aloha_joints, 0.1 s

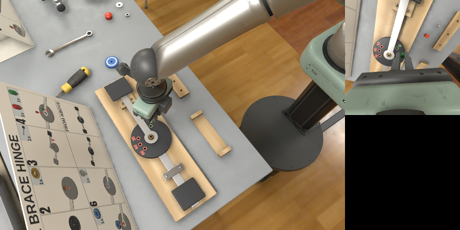R joints 8 47 -11 78 10 56 44, 638 -157 83, -1 0 -100, -90 -43 1, 11. Torso joints 518. Camera 790 146 791, -24 -35 -90, -83 56 1
[0.137, 0.826, -0.194, 1.361, 0.169, 0.978, 0.762, 0.10, 0.518]

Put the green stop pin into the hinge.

[0.137, 0.880, -0.190, 1.290, 0.174, 0.990, 0.772, 0.00, 0.518]
